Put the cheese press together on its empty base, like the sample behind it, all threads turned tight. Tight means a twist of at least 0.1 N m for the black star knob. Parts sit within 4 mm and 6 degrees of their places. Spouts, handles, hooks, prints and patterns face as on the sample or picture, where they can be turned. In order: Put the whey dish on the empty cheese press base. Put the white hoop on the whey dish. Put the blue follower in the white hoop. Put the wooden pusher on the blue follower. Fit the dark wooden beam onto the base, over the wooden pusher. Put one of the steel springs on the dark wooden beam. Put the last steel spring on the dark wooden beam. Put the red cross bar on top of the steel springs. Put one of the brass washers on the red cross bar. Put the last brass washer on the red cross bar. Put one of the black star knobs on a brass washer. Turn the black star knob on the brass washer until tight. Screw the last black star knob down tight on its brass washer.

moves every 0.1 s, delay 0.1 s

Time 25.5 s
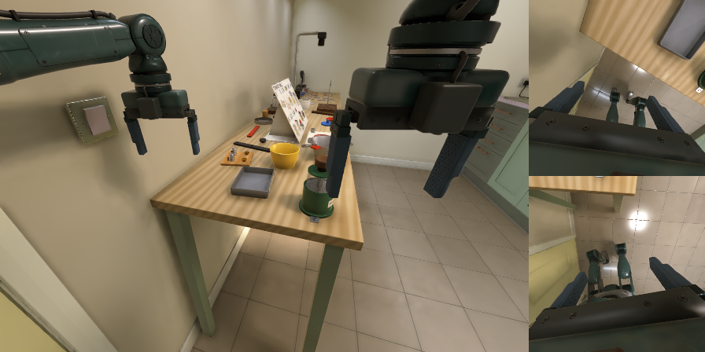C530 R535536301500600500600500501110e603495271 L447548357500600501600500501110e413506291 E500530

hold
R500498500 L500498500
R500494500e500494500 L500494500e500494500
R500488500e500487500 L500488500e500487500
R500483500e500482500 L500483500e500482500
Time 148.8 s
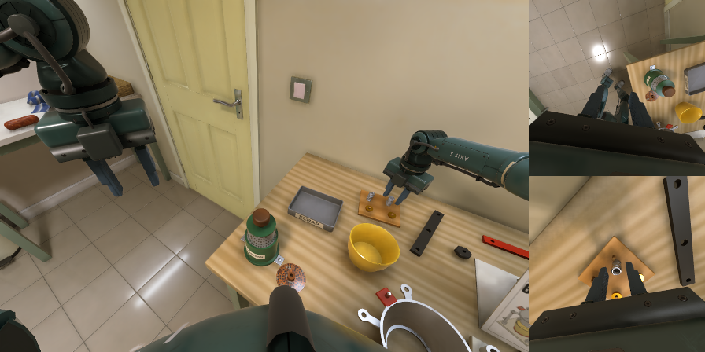C542 R604631362500600500553500415032e604552291 L448561309500600500590500543044e381518277 E505542

hold
hold
R500500499
hold
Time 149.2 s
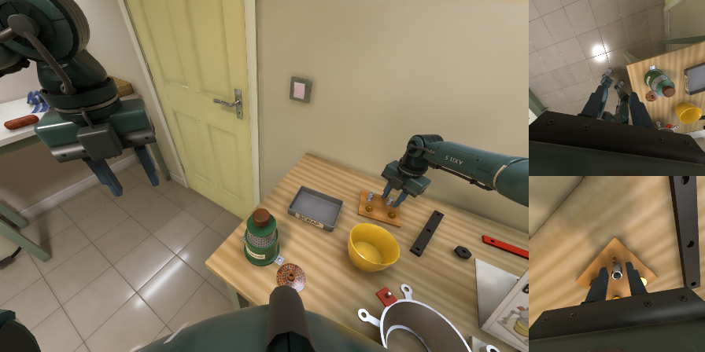C542 R604632362500600500553500415032e603552291 L448561309500600500590500543044e381518277 E505542

R501500500500500500482
hold
R500501500
hold
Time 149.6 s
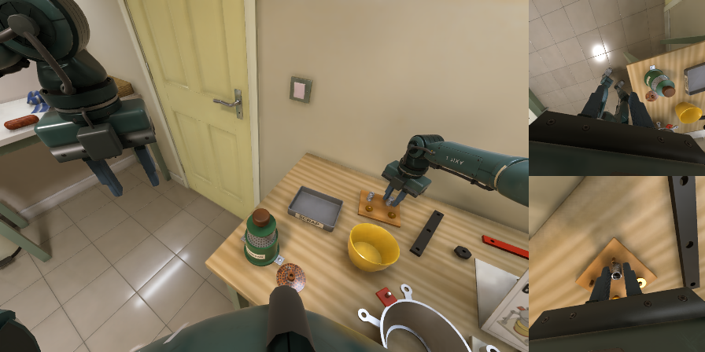C542 R604632362500600500553500415017e603552291 L448561309500600500590500543044e381518277 E505542

hold
hold
R499492500
R499482500
R501476500e506482498
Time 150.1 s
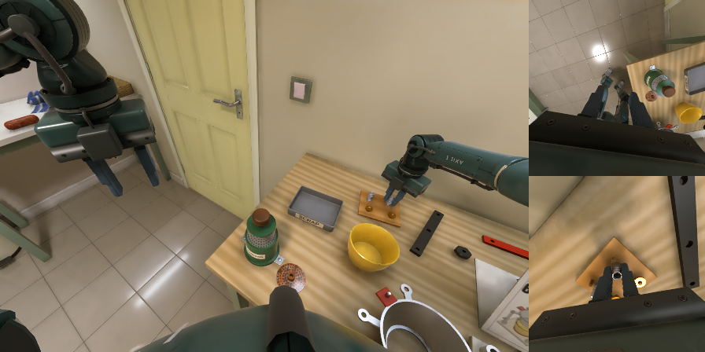C542 R604630362500600500553500415017e604550290 L448561309500600500590500543044e381518276 E505542

R500474499e507482496
R497472495500499501500
R493471488500497500500
R487469479500495500500
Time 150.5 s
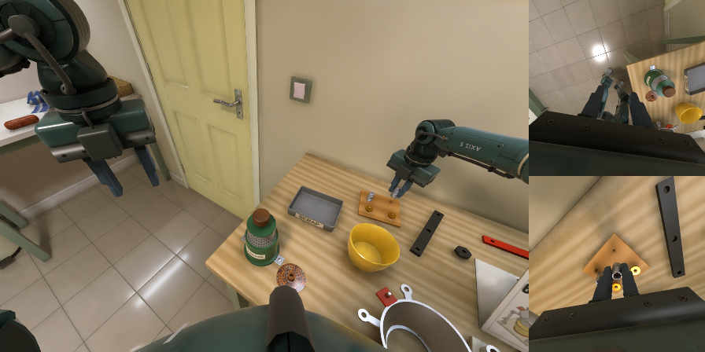C542 R604620361500600500553501415017e608544288 L448561309500600500590500543044e381518276 E505542

R481469471499494500500
R479468467499493500500
R479468466500492500500
R479468465500492500500
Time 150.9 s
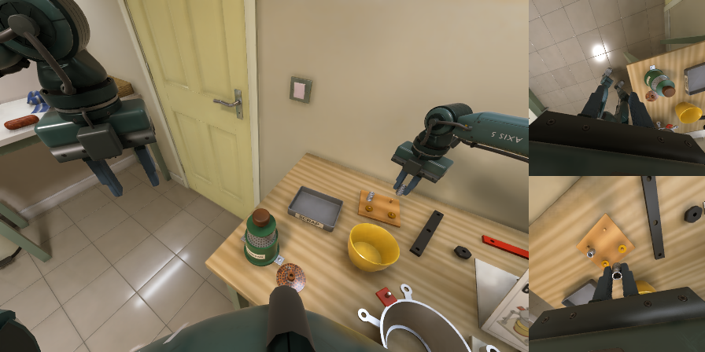C542 R595604348500600501562500421017e619534276 L448561309500600500590500543044e381518277 E505542

R479468465499492501500
R478468466499492501500
R478468467499492500500e508486483
R479468466499493500500
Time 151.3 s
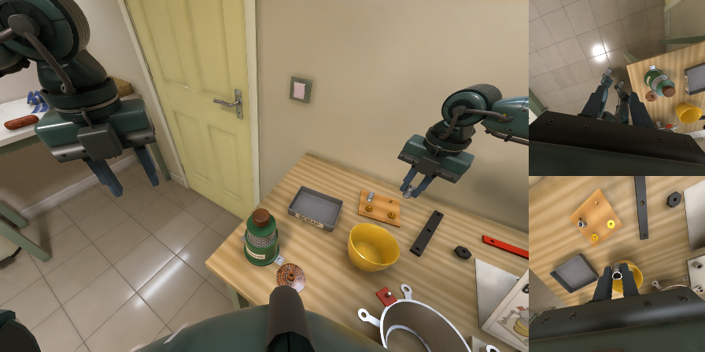C542 R586590333500600501571501430017e625529267 L448561309500600500590500543044e381517277 E505542

R479468466499493500500
R479468466499492500500
R479467467499492500500
R478467467499492500500
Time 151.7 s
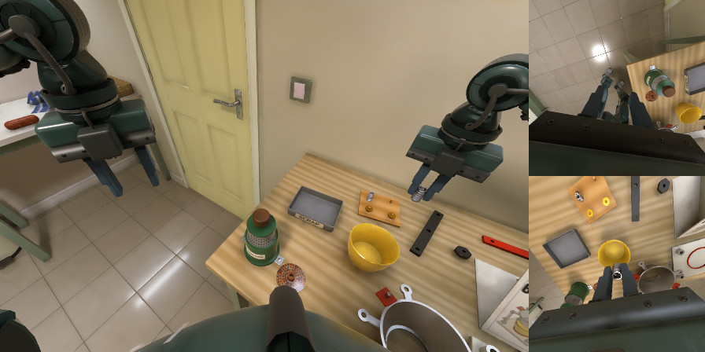C542 R577575318500600501579500438017e627524261 L448561309500600500590500543044e381518277 E505542

R479468467499492500500
R481471469499493500500e499487494
R483475473499494501500e498488496
R487481480499495501500e498491498
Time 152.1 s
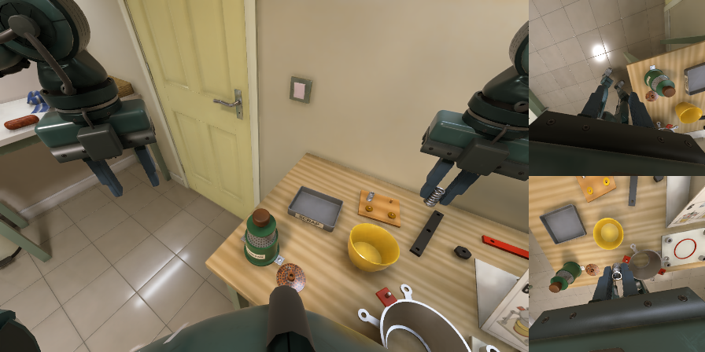C542 R568562304500600501585500447017e627519258 L448561309500600500590500543044e381517277 E505542

R491487487499497500500e498493500
R495493494e498495501
hold
hold
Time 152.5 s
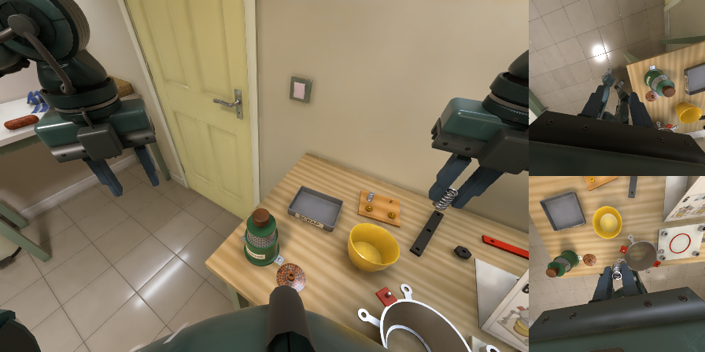C542 R565557299500600500587500450017e626517258 L448561309500600500590500543044e381518277 E505542

hold
B497498496
B487493483
B473486466
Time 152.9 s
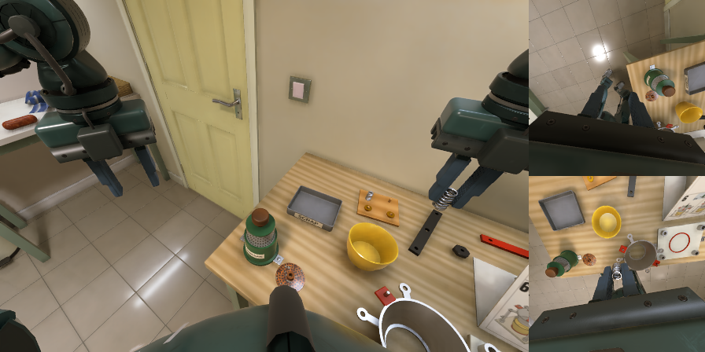C543 R565557299500600499587499450017e627517257 L448561309501600499590500543044e381517275 E505542

B460481451
B453477442
B450476438
B451477440
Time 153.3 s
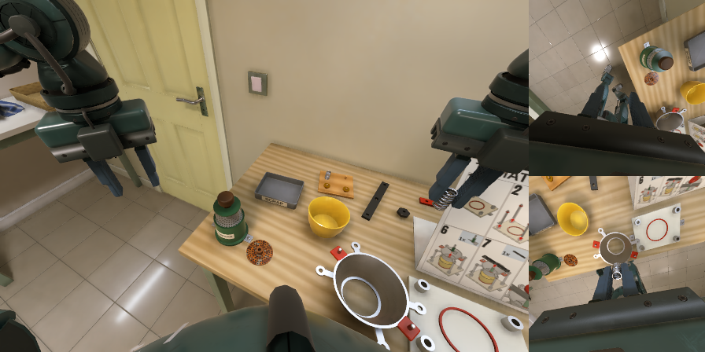C542 R565557300500600500587500450017e626517258 L448561309500600500590500543044e380518277 E505542

B457480447
B468484460
B482491476
B497496491
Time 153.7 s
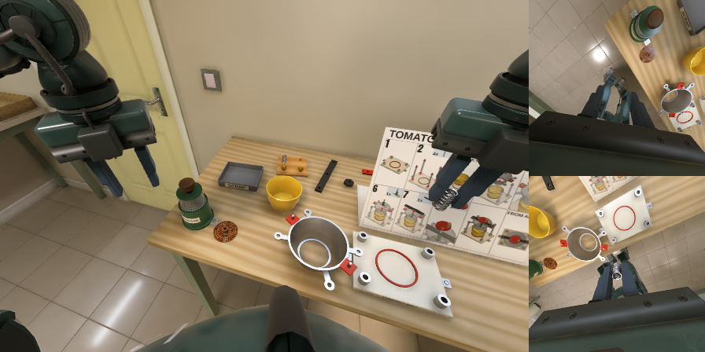C542 R565557300500600500587501450017e625518259 L448560309500600500590500543044e380518278 E505542

B511495494
B523489487
B533481478
B541474471
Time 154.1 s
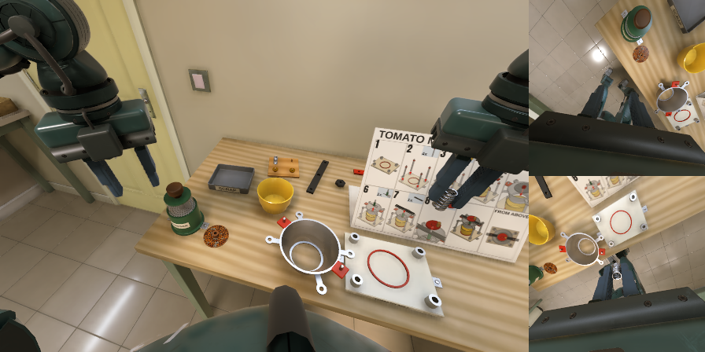C542 R565557300500600500587500450017e627517259 L448561309501600500590499543044e381518277 E505542

B547469467
B550468466
B549469466
B545472469
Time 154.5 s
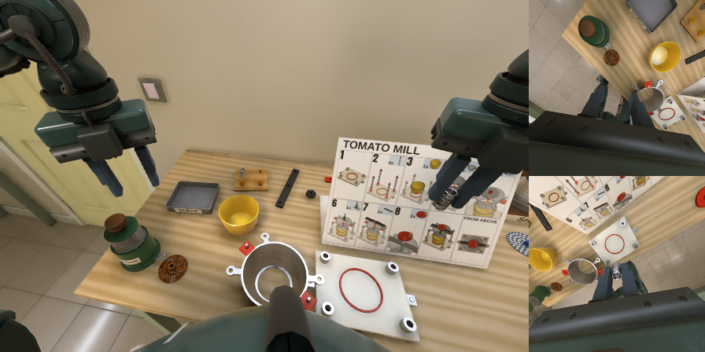C543 R565557299500600500587500450017e626517258 L448561309500600500590500543044e381518276 E505542

B538476473
B528482480
B517490488
hold
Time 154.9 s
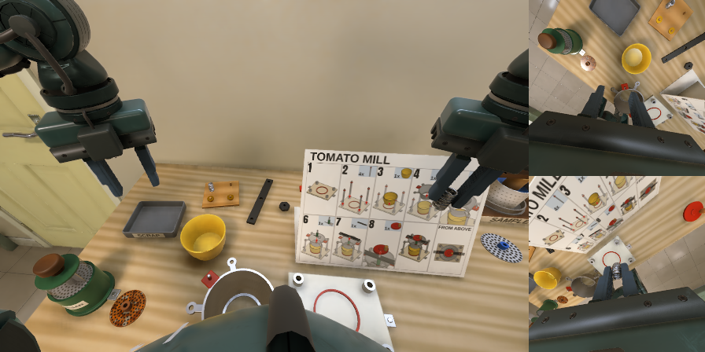C543 R565557299500600499587500450017e625517258 L448561309500600500590500543044e380517276 E505542

hold
hold
hold
hold
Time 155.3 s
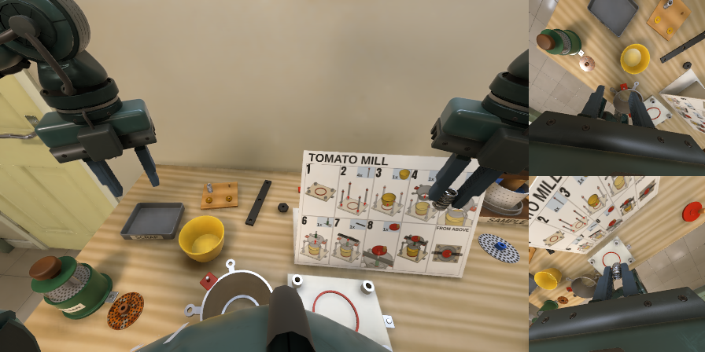C542 R565557300500600500587500450017e626517258 L448561309500600500590500543044e381518277 E505542

hold
hold
hold
hold
L501507509500501500488
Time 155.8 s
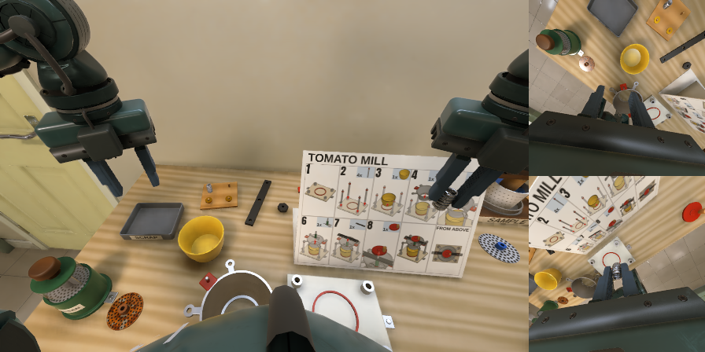C542 R565557300500600500587500450017e626517258 L448561309500600500590500543044e381518277 E505542

L501514520500502500500
L501522530500503500500
L502527537500504500500
L502530541500504500500
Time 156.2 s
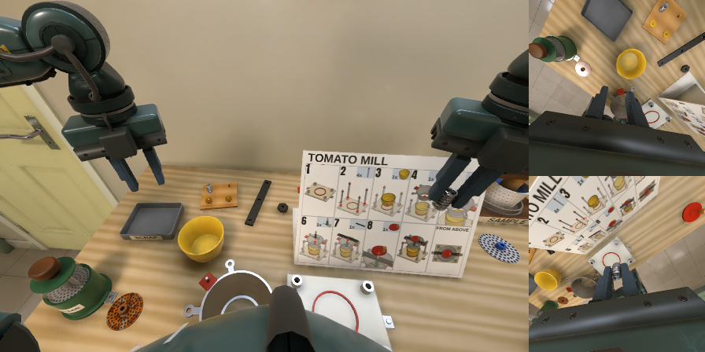C542 R565557300500600500587500450017e626517258 L448568319500600500592500540032e384520283 E505542

L502531543501504500500e516506521
L502532544501504500500e517506521
L502531545501504500500
L502532545501505500500
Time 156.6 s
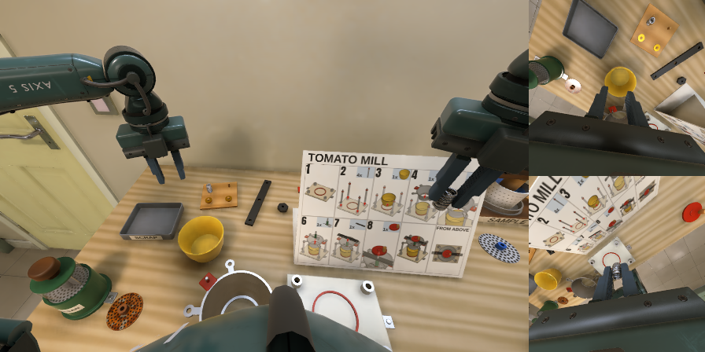C542 R565557300500600500587500450017e626517258 L449582338500600499594500535032e391524292 E505542

L503532544501505500500
L503532544501504500500
L502531545501504500500
L502532545501504500500
